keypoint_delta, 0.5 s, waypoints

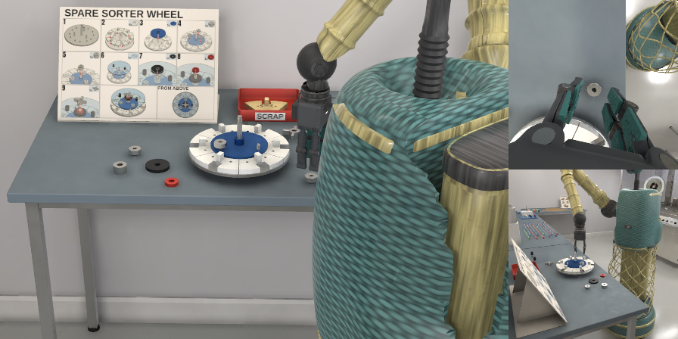R 149 893 1722, 1 100 0, -39 0 -92, 45. Base. Camera 958, 1 47 88, 100 -2 0

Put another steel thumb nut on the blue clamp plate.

R502536498497500501502500499 B500500500
